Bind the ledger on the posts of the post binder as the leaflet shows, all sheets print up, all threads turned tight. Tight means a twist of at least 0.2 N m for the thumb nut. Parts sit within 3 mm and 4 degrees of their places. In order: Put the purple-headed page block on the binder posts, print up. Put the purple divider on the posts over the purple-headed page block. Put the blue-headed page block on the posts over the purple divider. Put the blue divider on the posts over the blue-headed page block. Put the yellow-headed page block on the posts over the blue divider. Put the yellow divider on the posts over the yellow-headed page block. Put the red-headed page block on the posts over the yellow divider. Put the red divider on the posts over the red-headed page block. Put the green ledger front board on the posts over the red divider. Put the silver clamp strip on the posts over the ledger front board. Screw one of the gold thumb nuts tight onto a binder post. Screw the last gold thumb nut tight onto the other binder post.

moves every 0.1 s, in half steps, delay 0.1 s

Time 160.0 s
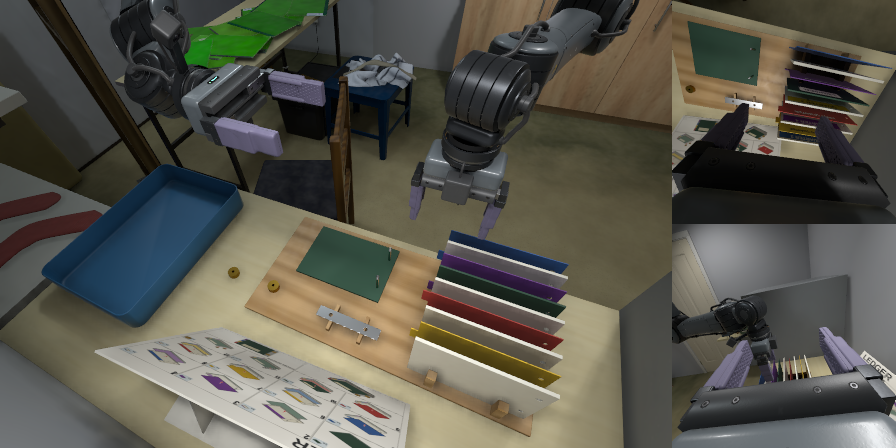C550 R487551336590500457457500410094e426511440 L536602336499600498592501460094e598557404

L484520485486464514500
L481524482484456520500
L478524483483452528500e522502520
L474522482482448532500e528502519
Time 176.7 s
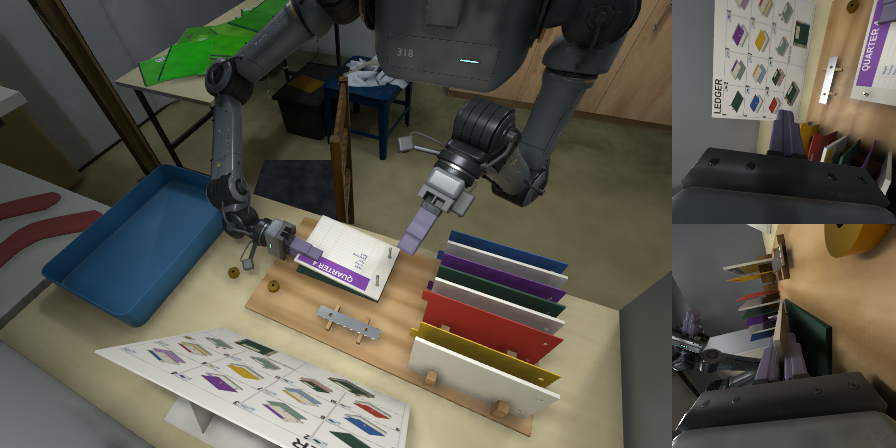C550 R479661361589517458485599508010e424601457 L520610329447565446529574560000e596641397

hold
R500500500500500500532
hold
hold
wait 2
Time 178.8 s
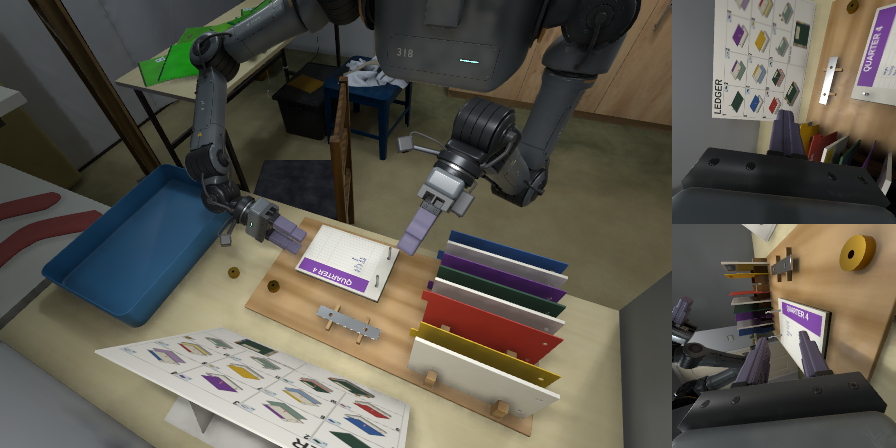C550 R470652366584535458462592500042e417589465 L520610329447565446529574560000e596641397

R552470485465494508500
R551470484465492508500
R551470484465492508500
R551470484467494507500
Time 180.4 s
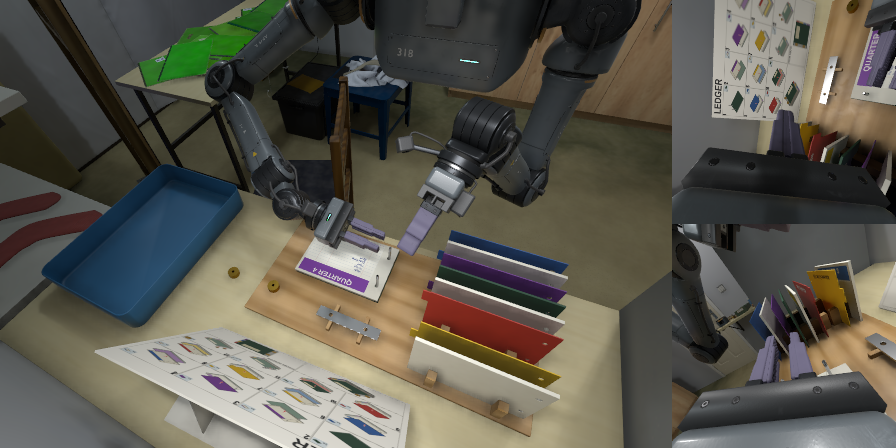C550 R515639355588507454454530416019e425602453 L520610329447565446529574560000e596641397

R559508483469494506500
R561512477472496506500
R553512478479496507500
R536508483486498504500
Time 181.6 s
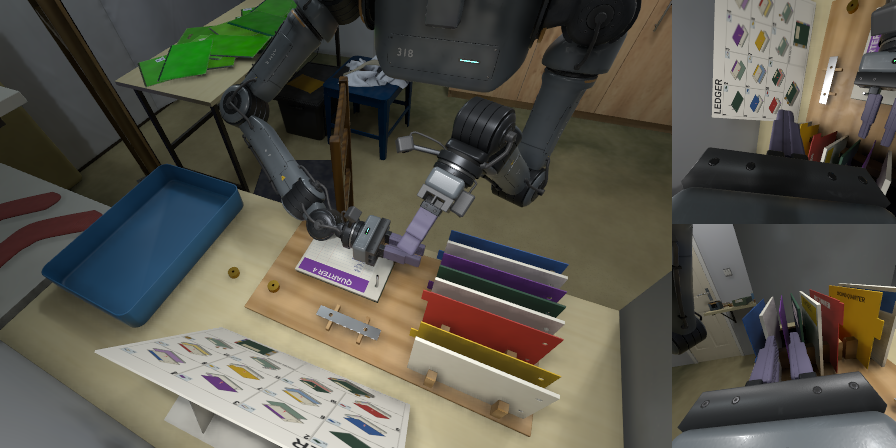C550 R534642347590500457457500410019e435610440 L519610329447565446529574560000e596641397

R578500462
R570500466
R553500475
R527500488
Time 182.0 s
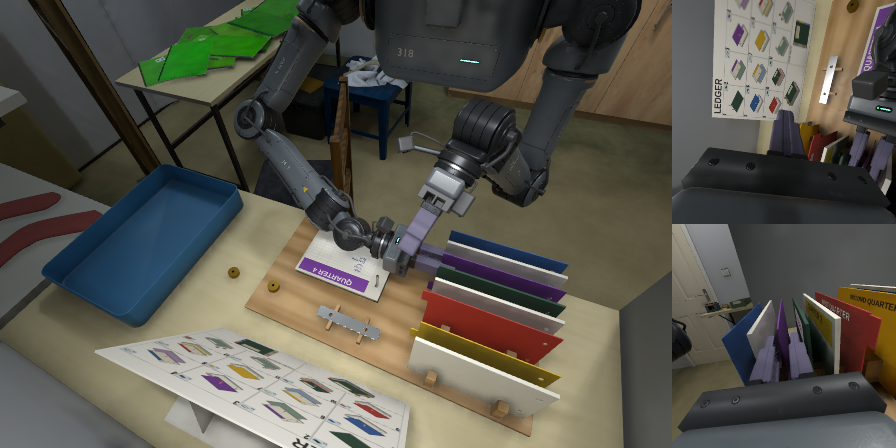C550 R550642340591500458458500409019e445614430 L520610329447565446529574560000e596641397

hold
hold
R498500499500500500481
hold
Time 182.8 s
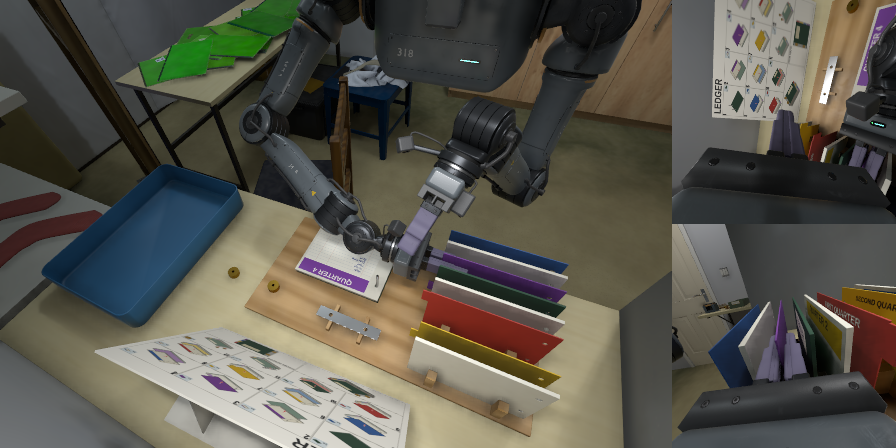C550 R553642338591500457457500409006e447615428 L520610329447565446529574560000e596641397

hold
hold
R499484502
R493464505
R481442508
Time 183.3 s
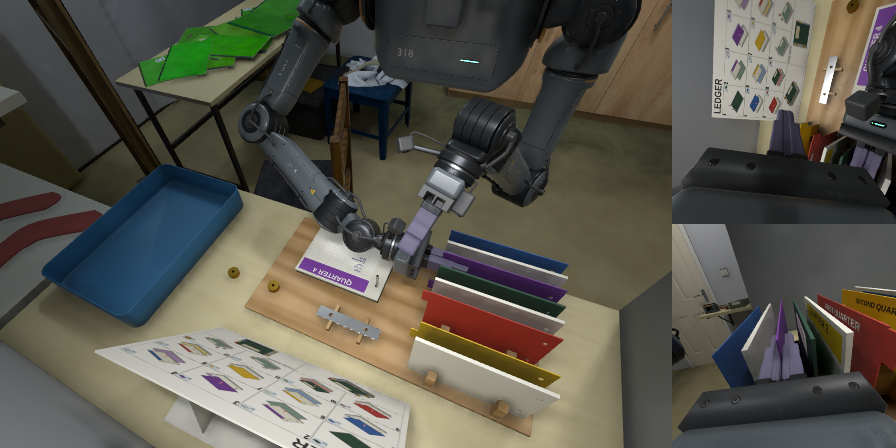C550 R553639339590500457457500410005e447615428 L520610329447565446529574560000e596641397

R469430514
R447442525
R427464534
R414482542502498497500
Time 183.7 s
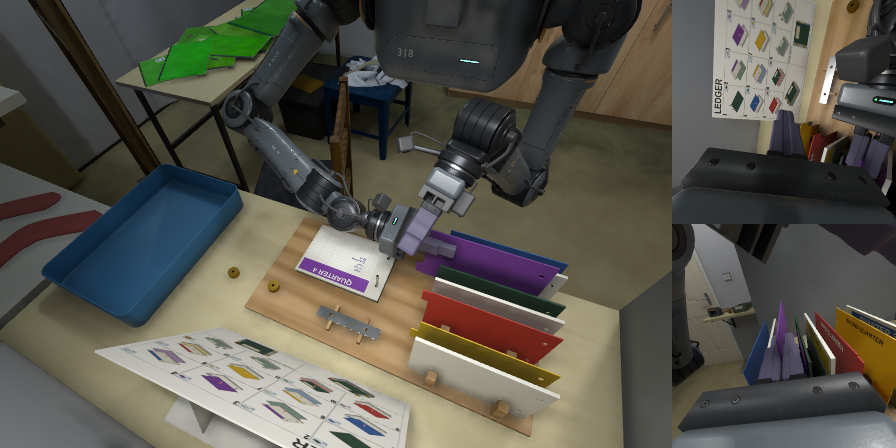C550 R544627343590501457457500410005e438609432 L520610329447565446529574560000e596641397

R406492545505498497500
R404498547505500497500
R406498545505500497500
R404498544507500495500
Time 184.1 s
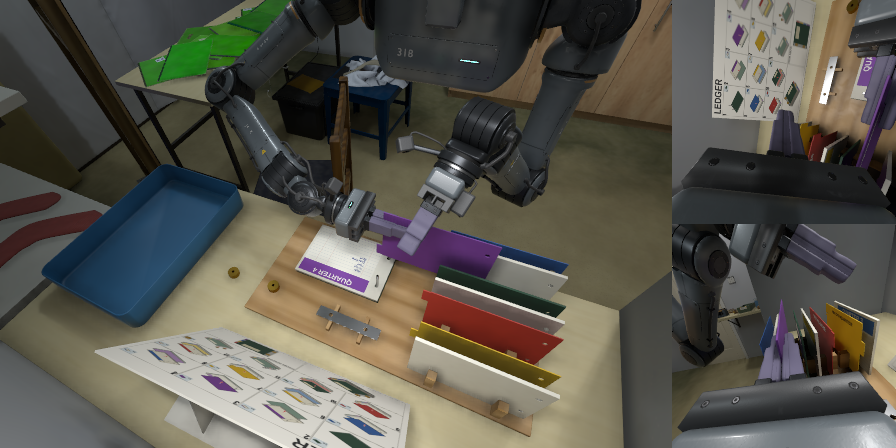C550 R523625353590501457457505410005e426602447 L520610329447565446529574560000e596641397

R405498543508498496500e468458564
R418500537512500494500e475462551
R429502528517500491500
R446504516526500487500
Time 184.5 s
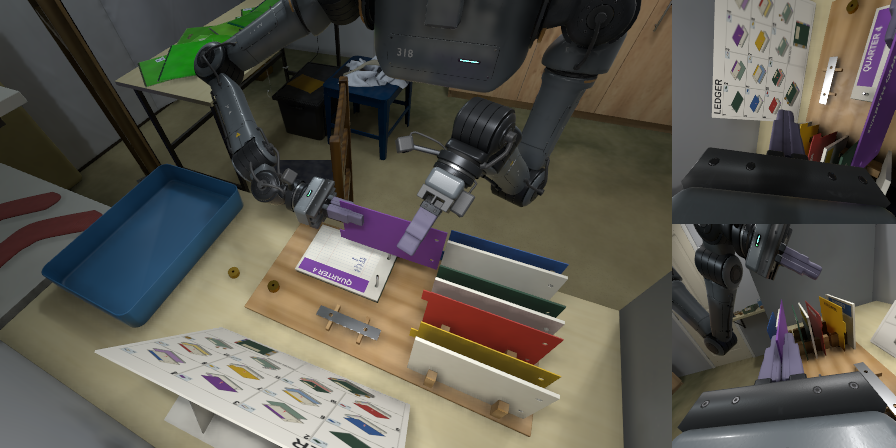C550 R503625362590501457458514410005e419593461 L519610329447565446529574560000e596641397

R458504505531502486500
R465506503534502486500
R465508503535502484500
R465506503535502484500
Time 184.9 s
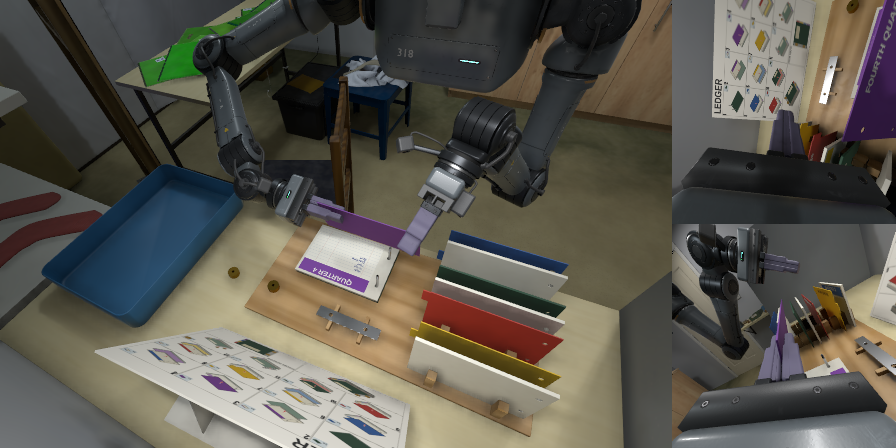C550 R494626363590502457460540417005e418591466 L520610329447565446529574560000e596641397

R465506503534502486500
R469512501534502486500
R477516500535502484500
R484524498535502484500
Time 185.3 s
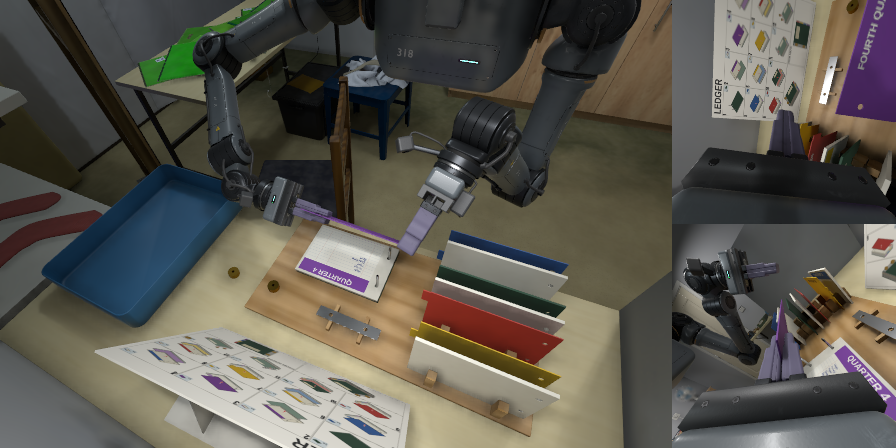C550 R486628364590503456465564432005e418590468 L520610329447565446529574560000e596641397

R487528497534502486500
R488530496534502486500
R491530495535500484500
R491530495535500484500
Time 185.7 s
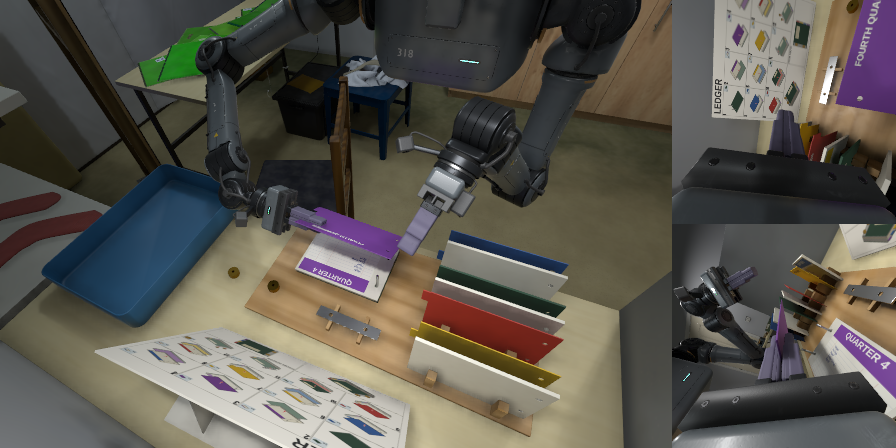C550 R483635363590505456472584453005e418592467 L520610329447565446529574560000e596641397

R488530496534502486500
R490530497534502486500
R490530497535502484500
R491530495534502486500
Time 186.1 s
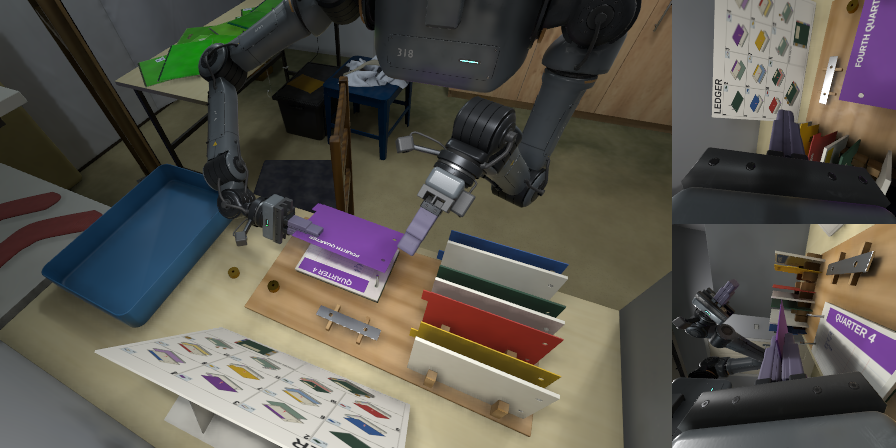C550 R481641362590506457483596478005e420596465 L520610329447565446529574560000e596641397

R491532495531502486500
R491532498527502488500
R494530498520500490500
R497524498511500496500
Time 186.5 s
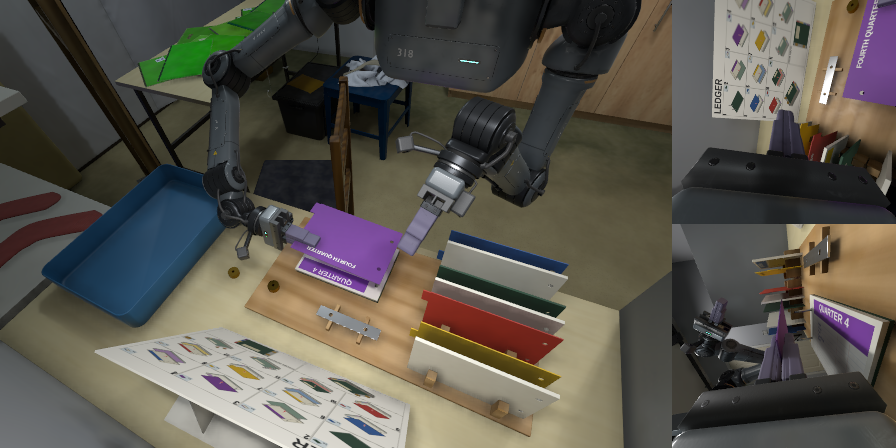C550 R479648362590507457492600500005e422599462 L520610329447565446529574560000e596641397

R498516499
R500508500
hold
hold
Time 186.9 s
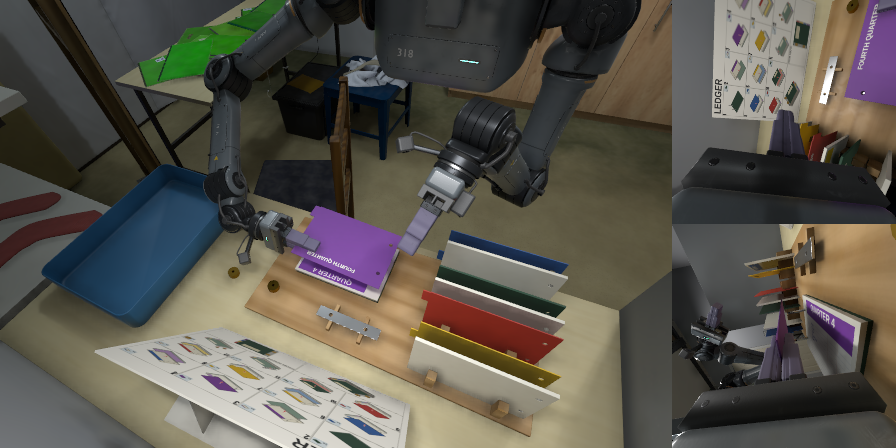C550 R479651361590508458493600503005e423600460 L520610329447565446529574560000e596641397

R500500500
hold
R499506502
R499512502
R502518501
R501522498
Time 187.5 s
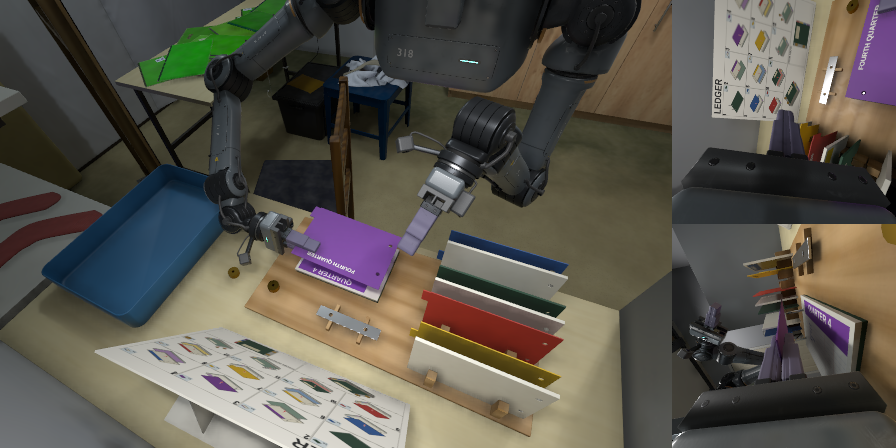C550 R479653362590508458493600503005e423601460 L520610329447565446529574560000e596641397

R501526498503500502500
R500526500505500507500
R500522500504500511500
R500518500504500511500
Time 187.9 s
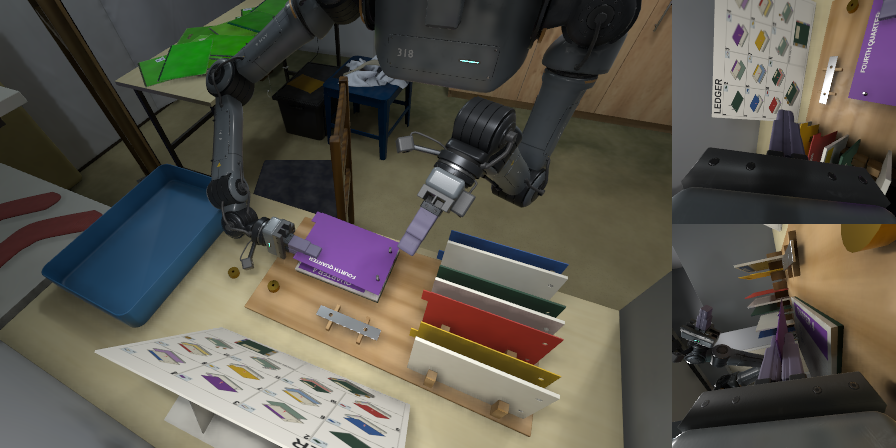C550 R479658362590511458491599505005e424602458 L520610329447565446529574560000e596641397

R500510500504500508500
hold
hold
hold
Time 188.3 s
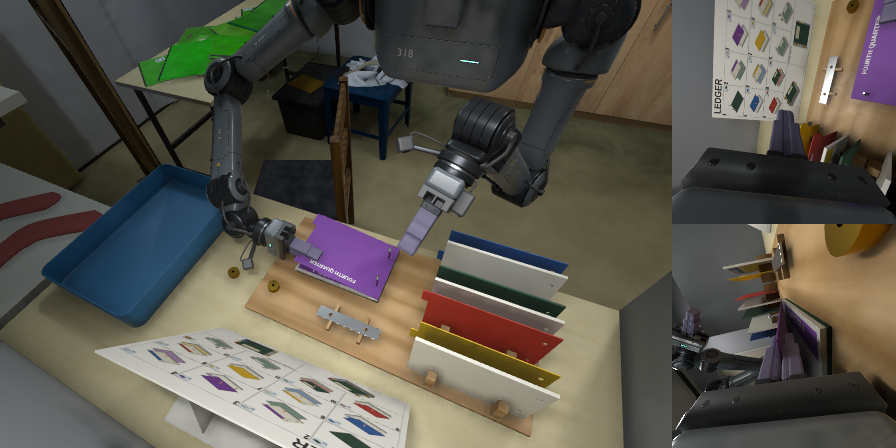C550 R479661362589517458485599507005e423601457 L520610329447565446529574560000e596641397

R500500500500500500526
hold
hold
hold
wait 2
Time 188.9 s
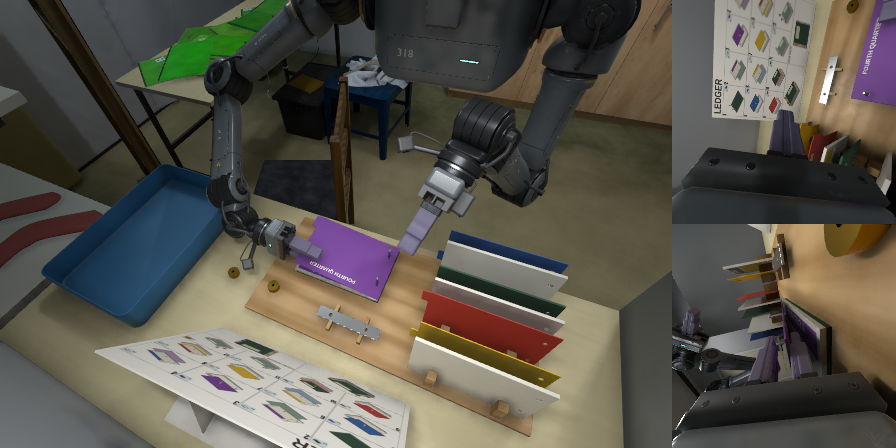C550 R479661362589517458485599507028e423601457 L520610329447565446529574560000e596641397

hold
hold
R489498504502500504500
R474498513505500509500
R458500521506500515500
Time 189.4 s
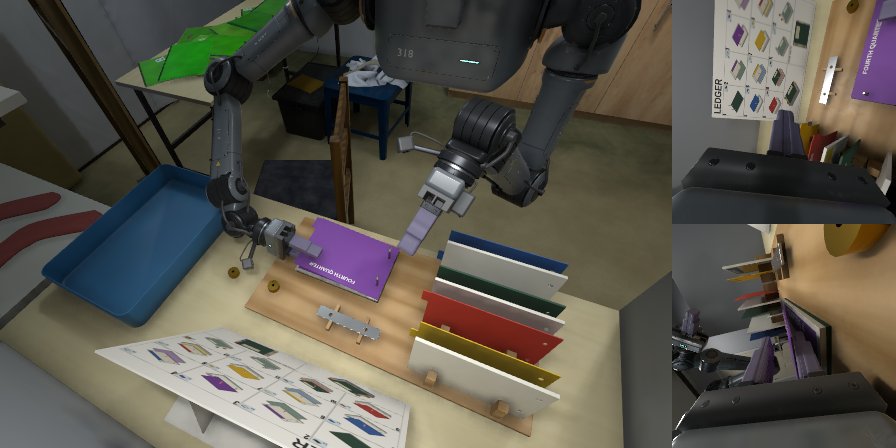C550 R478661362589518458484598508031e423600458 L520610329447565446529574560000e596641397

R446500526508500519500
R446492526506498518500
R454482520502498517500
R476466504490498515500
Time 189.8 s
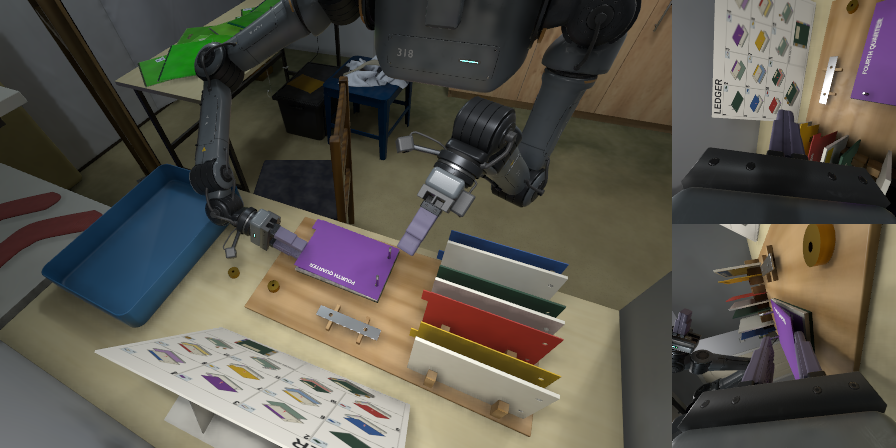C550 R468660367586531460471595512031e419592462 L520610329447565446529574560000e596641397

R499454489477496513488
R520456468469494511500
R537464453467492510500
R545466443465492508500
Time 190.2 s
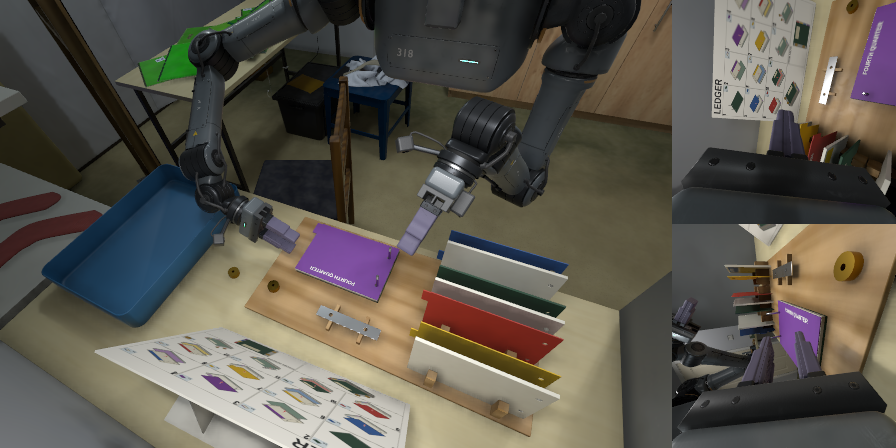C550 R466651365584534457461592498031e417588464 L520610329447565446529574560000e596641397

R545466443464494510500
R545470446464494510500
R542472447465494508500
R543472445465494508500
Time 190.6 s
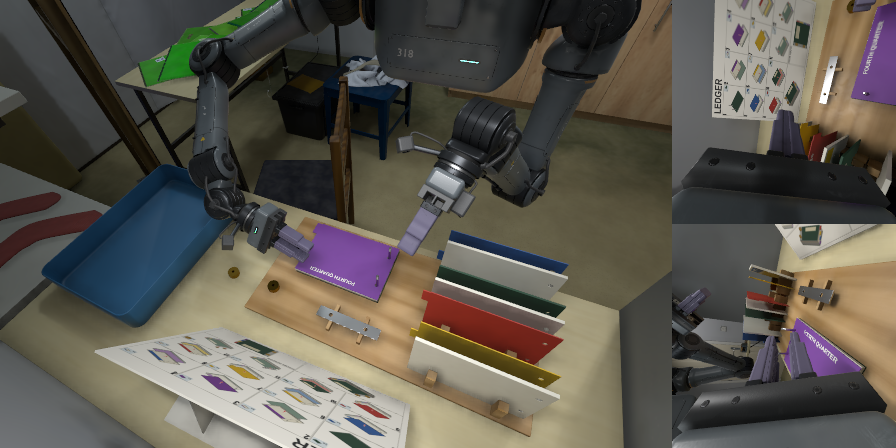C550 R476644353584528454456585471019e418591458 L520610329447565446529574560000e596641397

R541476445463494509500
R536486447464492510500
R534494448465492508500
R532498446465494508500
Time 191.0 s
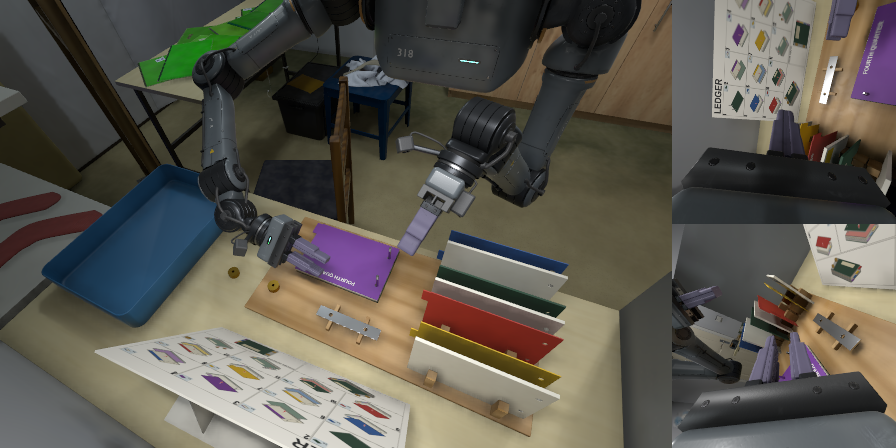C550 R485639341585520452453570447019e422594448 L520610329447565446529574560000e596641397

R532500446465494508500
R532500449465494508500
R531500448464494510500
R531500448464494510500
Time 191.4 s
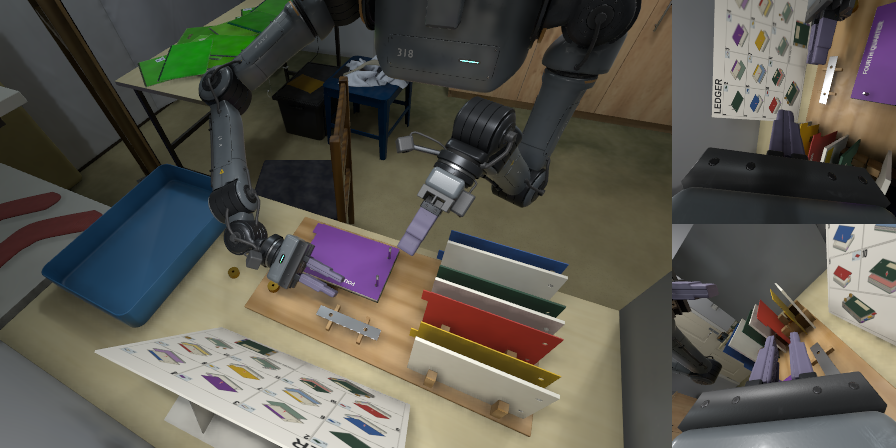C550 R493639329587513452453550428019e428597436 L520610329447565446529574560000e596641397

R534500448465494508500
R535500449465494508500
R537504450465494508500
R547508456468494508500
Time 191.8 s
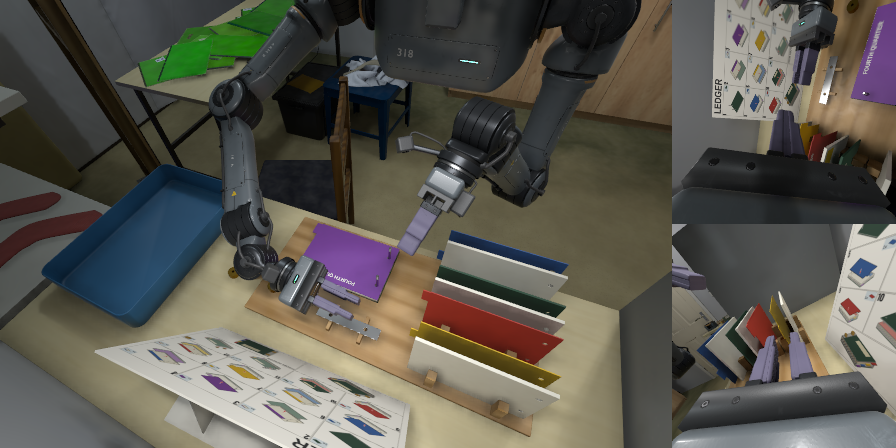C550 R500639317589505454454525415019e436599424 L520610329447565446529574560000e596641397

R558512462473494509500
R551512471479496507500
R538510481485498503500
R519506492
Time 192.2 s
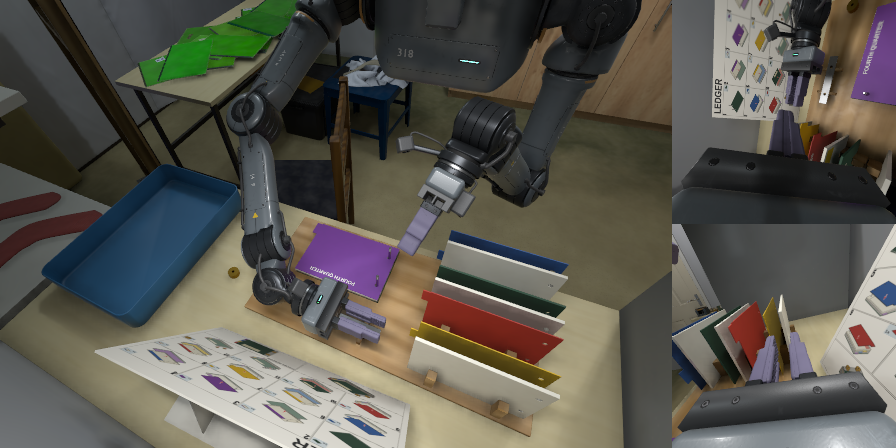C550 R511641309591501458458503410019e448601413 L520610329447565446529574560000e596641397

hold
hold
R520500490
R545500479
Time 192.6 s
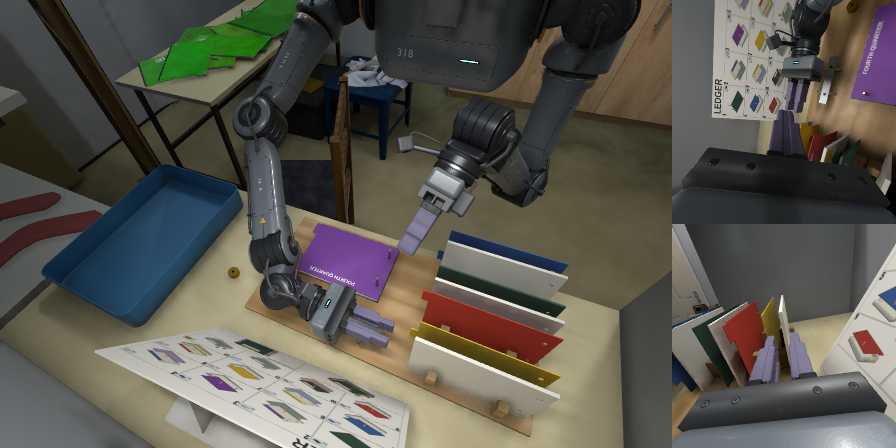C550 R514642308591500458458500409019e451602411 L520610329447565446529574560000e596641397

R569500468
R578500462
R572500467
R553500475
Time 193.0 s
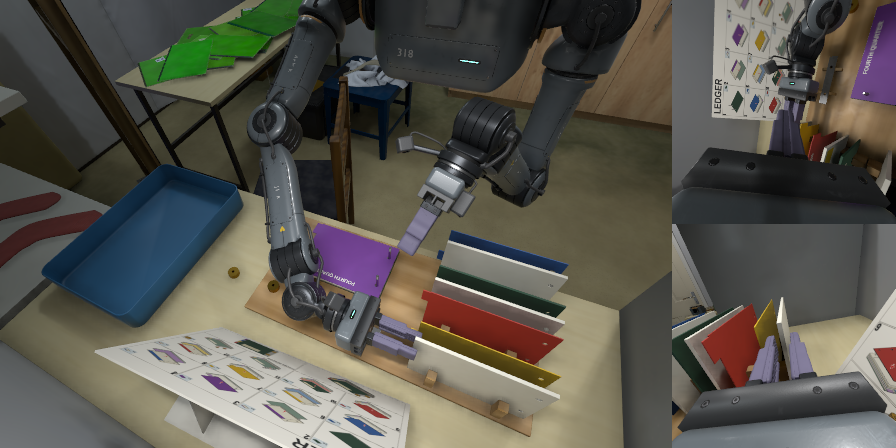C550 R527642301591500458458500409019e461603405 L520610329447565446529574560000e596641397

R526500487
hold
hold
R500500500500500500481
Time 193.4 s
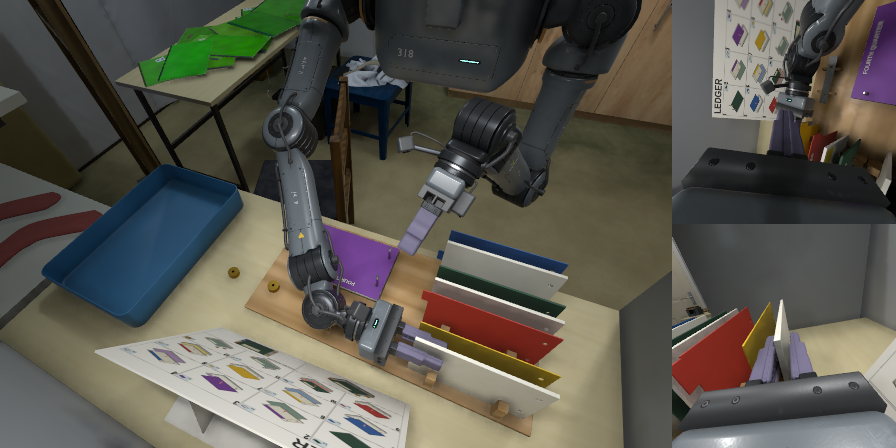C550 R534642298591500458458500409019e468603401 L520610329447565446529574560000e596641397

hold
hold
hold
hold
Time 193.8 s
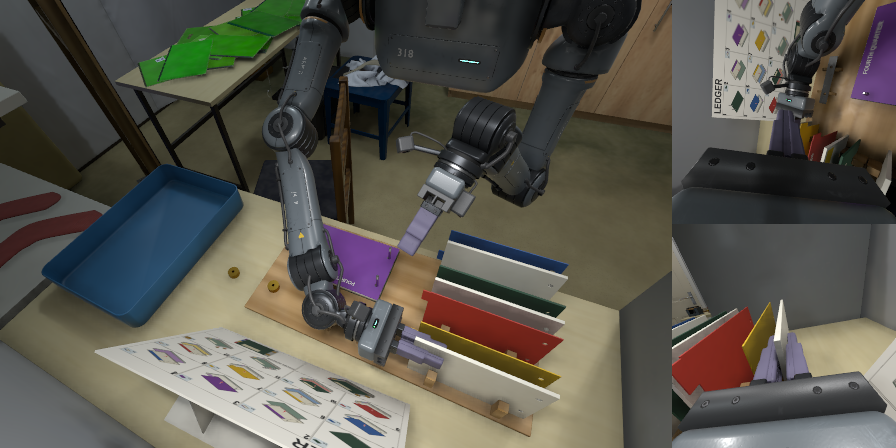C550 R534642298591500458458500409010e468603401 L520610329447565446529574560000e596641397

hold
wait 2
R497484500
R492464504
R481442508
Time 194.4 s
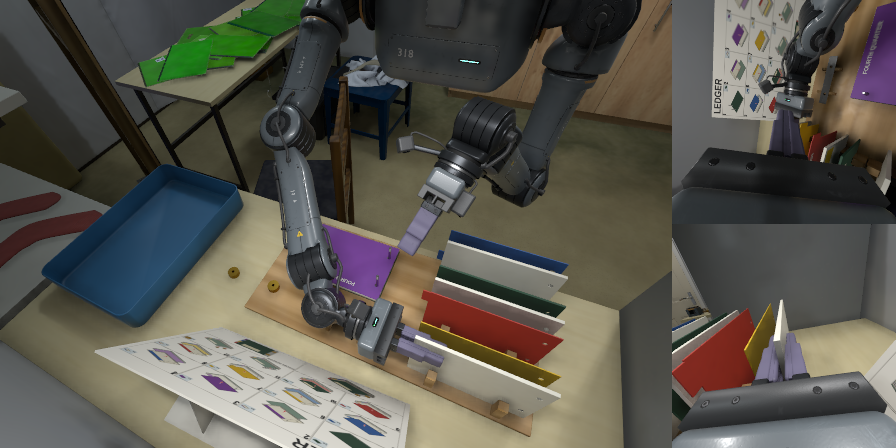C550 R534639298591500458458500409010e467602402 L520610329447565446529574560000e596641397

R468430515
R447440525
R427464534
R414482542502500497500
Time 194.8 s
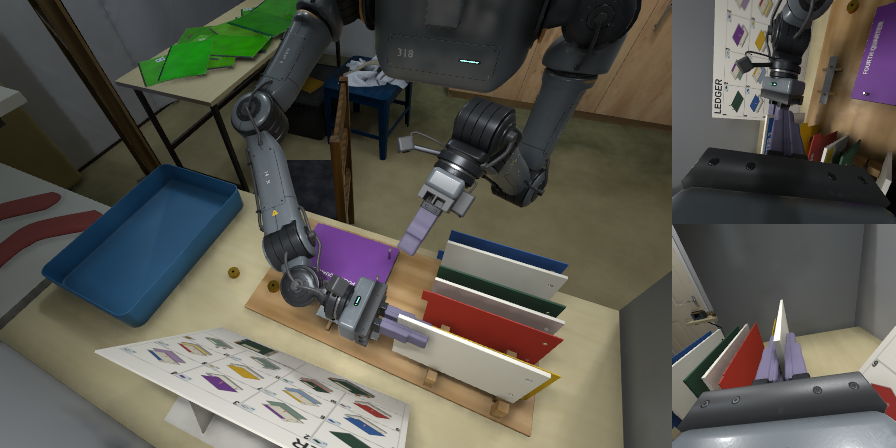C550 R525627302591501457457500409010e452597406 L520610329447565446529574560000e596641397

R406492545505500497500
R403498546505498497500
R403498546505498497500
R406496545507500495500
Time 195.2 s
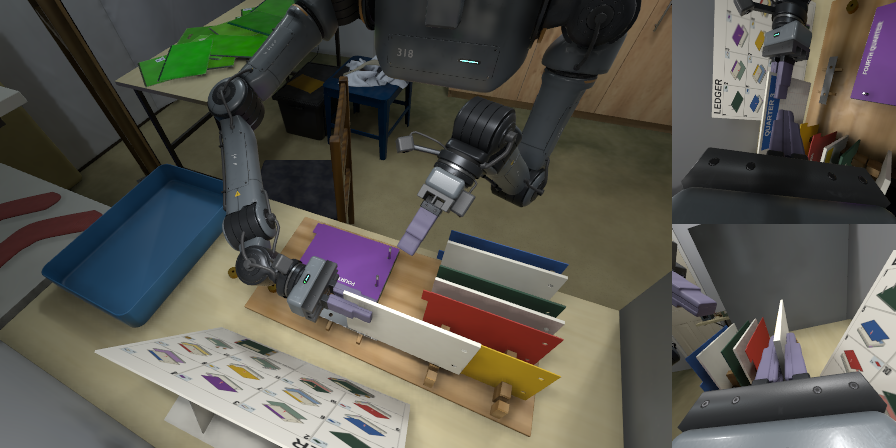C550 R504625312591501458458505409010e438594417 L520610329447565446529574560000e596641397

R409498545507500495500
R420500547512500494500
R439500546519500492500
R460502545526502487500
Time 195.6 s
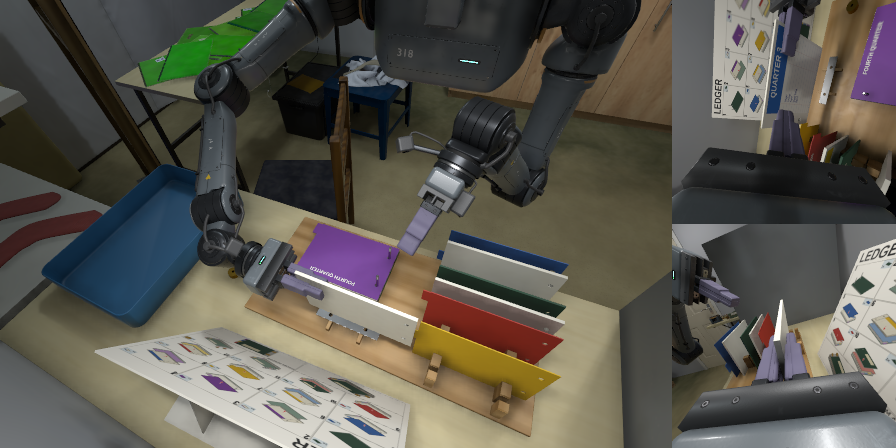C550 R485625323591501458458514410010e429592428 L520610329447565446529574560000e596641397

R478506547530502485500
R484506549532502485500
R487506549535500484500
R486506547535500484500
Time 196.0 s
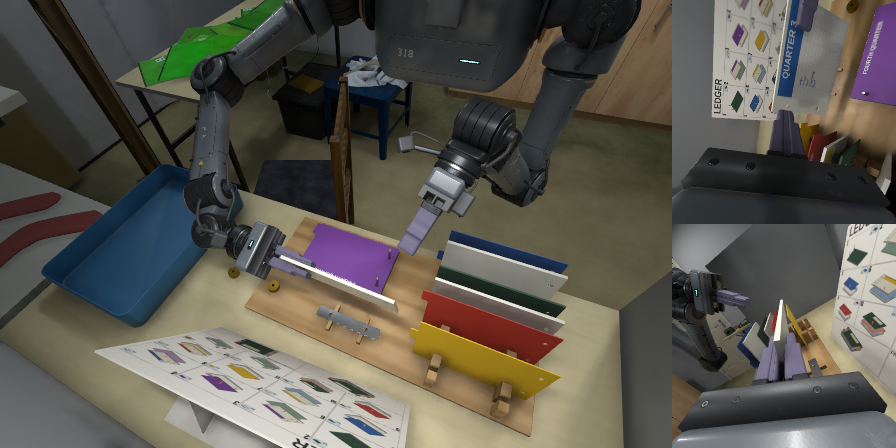C550 R479626333590502457459539417010e424592439 L520610329447565446529574560000e596641397

R487506546535502484500
R491510544535502484500
R495516539535502484500
R500522533534502483500
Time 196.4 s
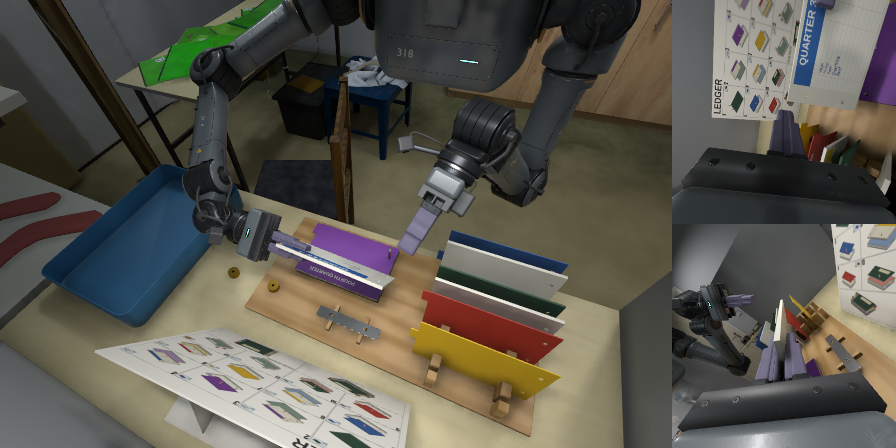C550 R477628343590504456464565433010e421592449 L520610329447565446529574560000e596641397

R501526528532500485500
R505528527535500484500
R503530525535502484500
R503530525532502485500
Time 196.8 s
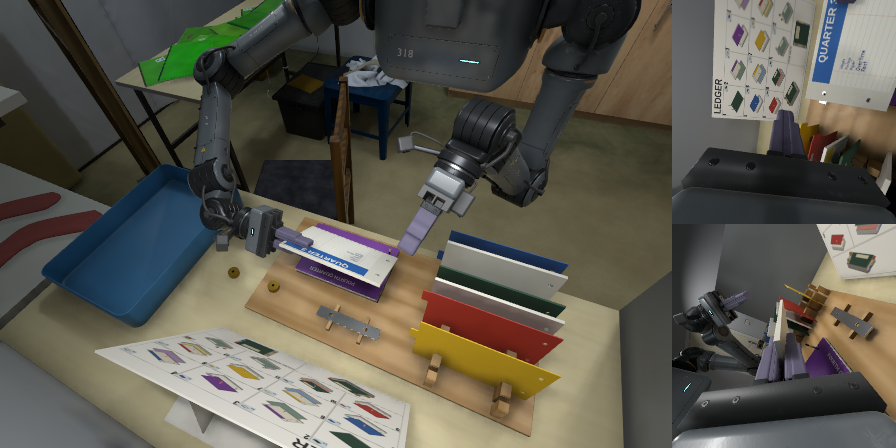C550 R477634350590505457473584453010e420594454 L520610329447565446529574560000e596641397

R503530528534502483500
R505528527535500484500
R505528527535500484500
R503528525534502486500
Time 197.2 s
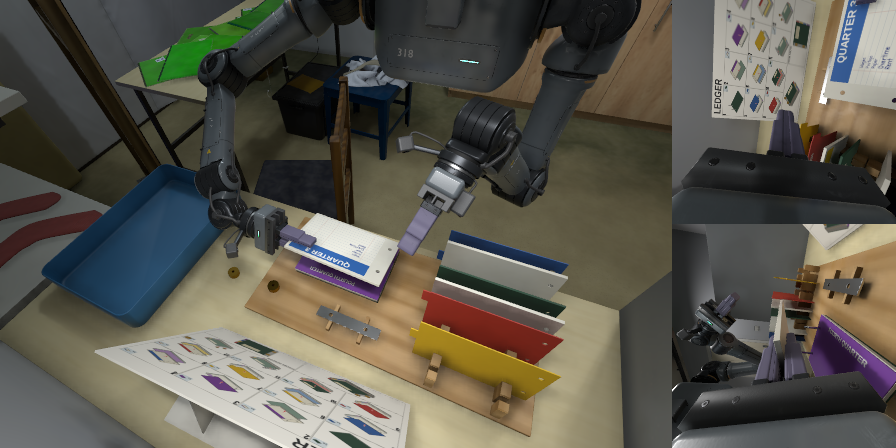C550 R478641356590506457483596478010e421596458 L520610329447565446529574560000e596641397

R503530525532502485500
R504532521527500488500
R503530515519500492500
R502522507509500495500
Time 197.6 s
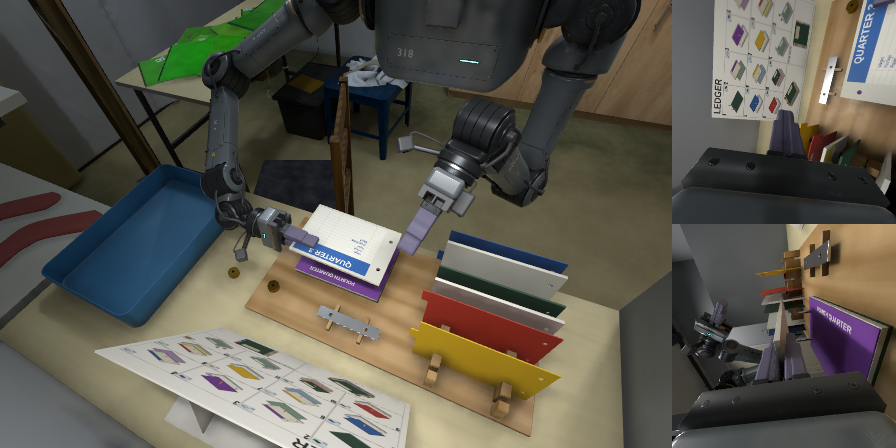C550 R479648361590508458492600500010e422599461 L520610329447565446529574560000e596641397

R500516503
R500508500501500498500
hold
hold
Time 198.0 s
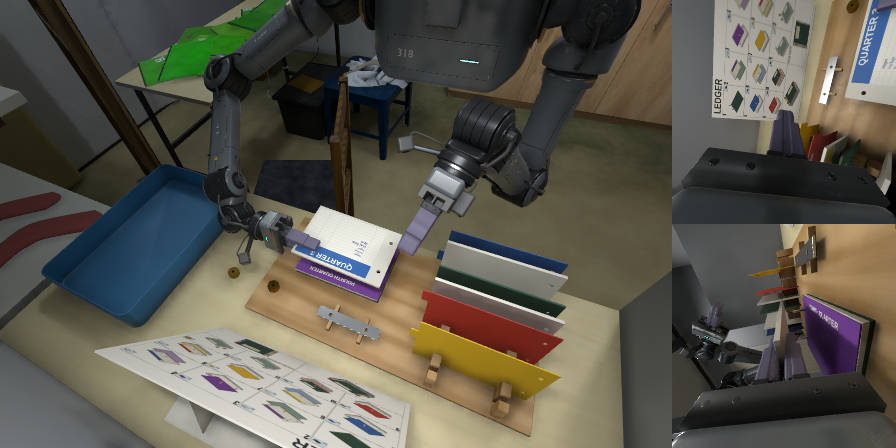C550 R479651361591507458493600503010e423600460 L520610329447565446529574560000e596641397

R498504499
R500510497
R500516497
R498520499
R500526500502500501500
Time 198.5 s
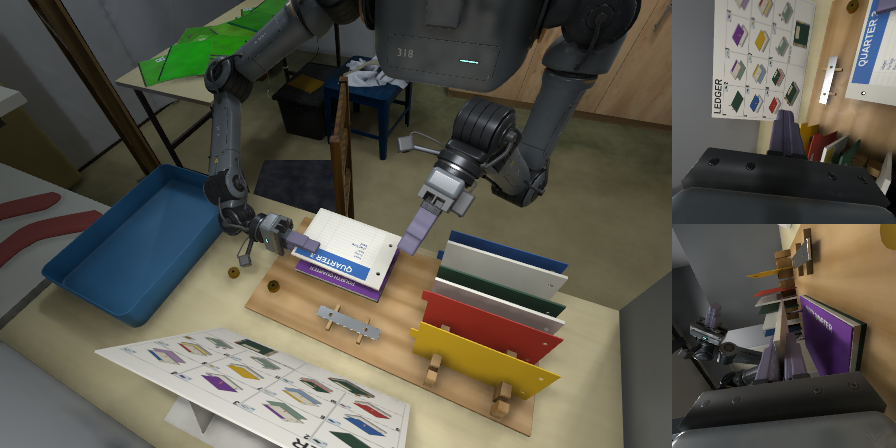C550 R479653361591507458493600503010e423601459 L520610329447565446529574560000e596641397

R501528498502500504500
R501524498504500508500
R500518500504500511500
R500510500504500508500
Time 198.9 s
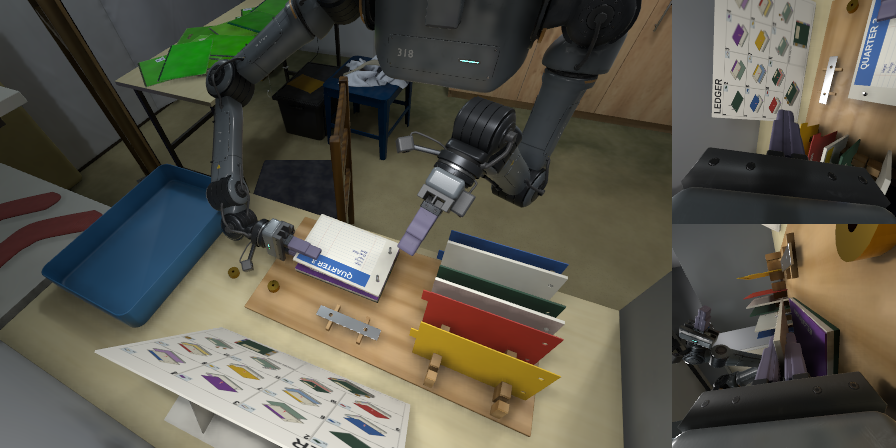C550 R479659361590511458490599505010e424602457 L520610329447565446529574560000e596641397

hold
hold
hold
R500500500500500500519
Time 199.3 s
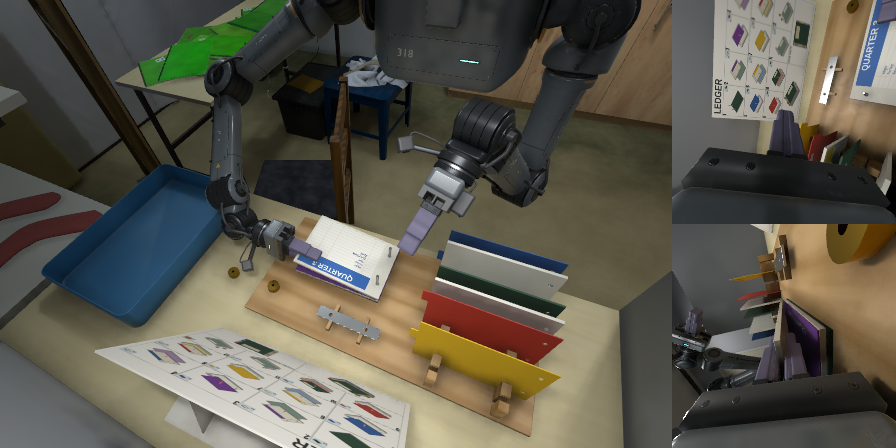C550 R479660361590515459486599506010e424601456 L520610329447565446529574560000e596641397

hold
hold
hold
hold
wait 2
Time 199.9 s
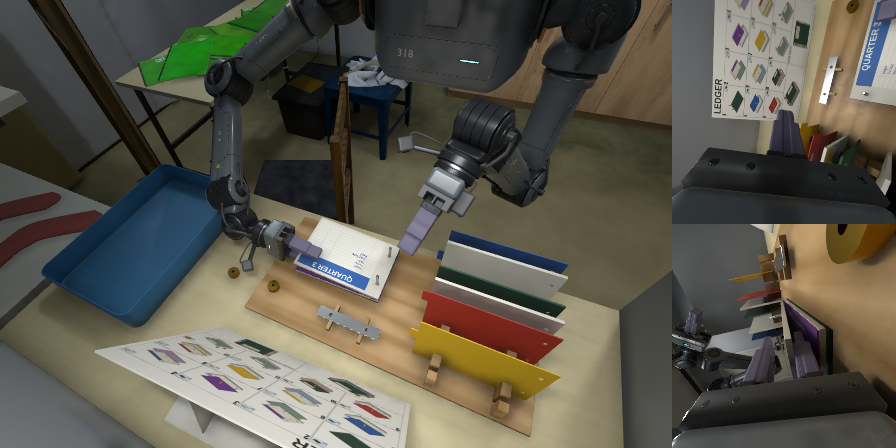C550 R479660361590515459486599506029e424601456 L520610329447565446529574560000e596641397

hold
R489500504502500504500
R477500510505500509500
R460498519508502516500
R450496524508500522500
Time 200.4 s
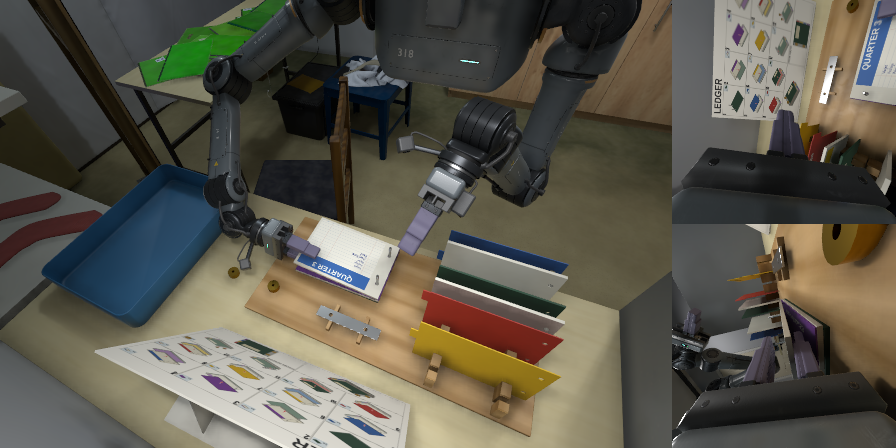C550 R477661362589519459483598508029e423599457 L520610329447565446529574560000e596641397

R453484524504498524500
R465468516495498522500
R494460508484496518500
R524456501474494513490
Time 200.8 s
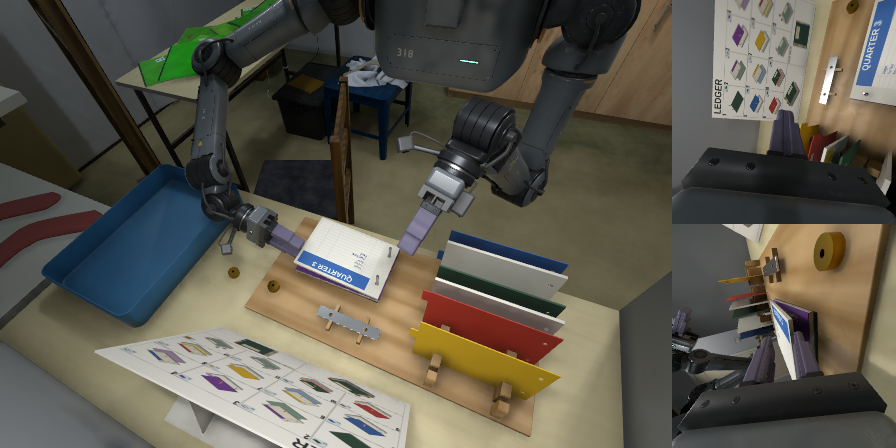C550 R467657366585534459467594510029e418590463 L520610329447565446529574560000e596641397

R545462497470494509500
R555468495467494507500
R558470495465494508500
R558470497465494508500
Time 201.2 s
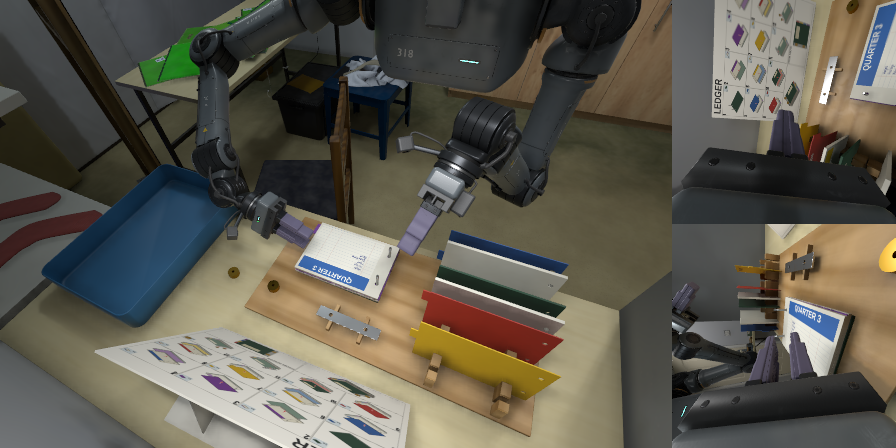C550 R475648366584532456459590487019e417588468 L520610329447565446529574560000e596641397

R558470497465492508500
R559472496465492508500
R559476496465494508500
R558480497465494508500
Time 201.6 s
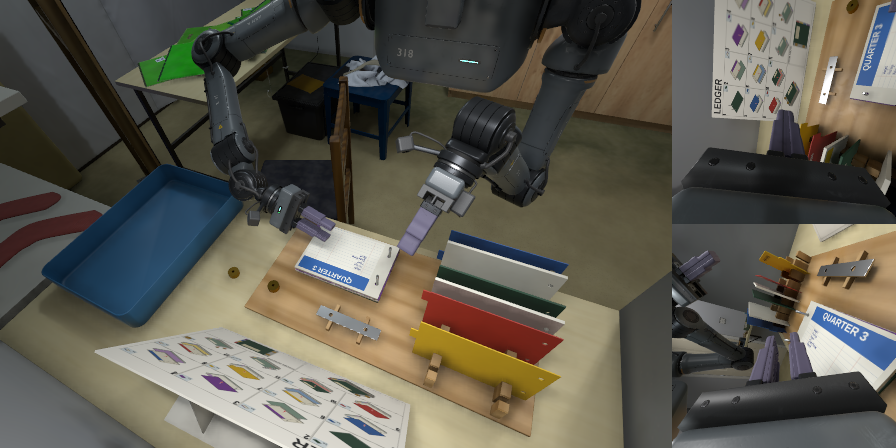C550 R488642365584525453455581462019e417589469 L520610329447565446529574560000e596641397

R556490501465492508500
R557498502465492508500
R557500502465494508500
R556498503465494508500
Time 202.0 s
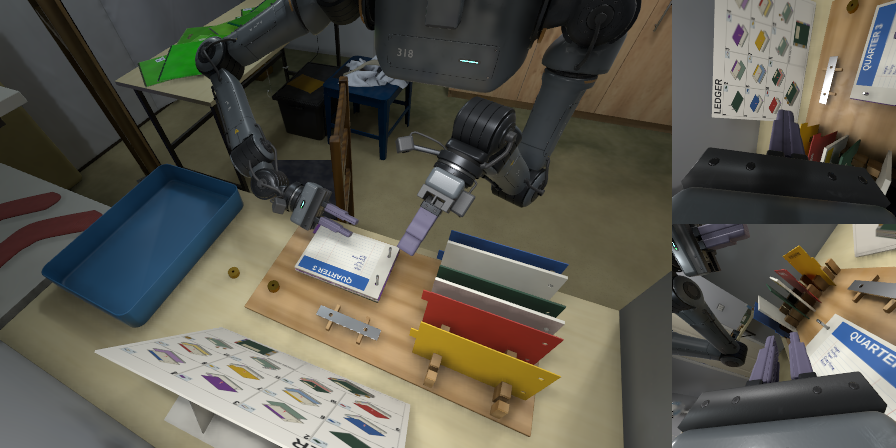C550 R501639365586518452453564440019e419593467 L520610329447565446529574560000e596641397

R556500503465494508500
R556500503465494508500
R557500502465492508500
R557500502467492510500e512518471
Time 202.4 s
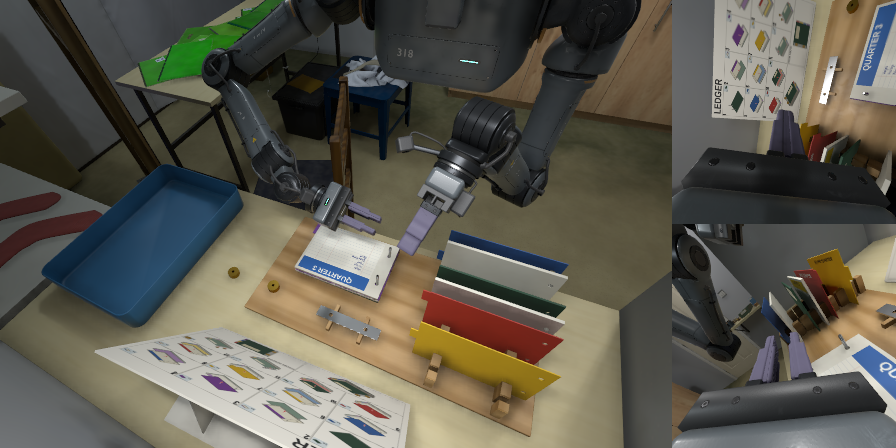C550 R514639366587510452452542423019e422599463 L520610329447565446529574560000e596641397

R557500502467494510500
R558502500468494508500
R563510488469494506500
R563512478472494506500
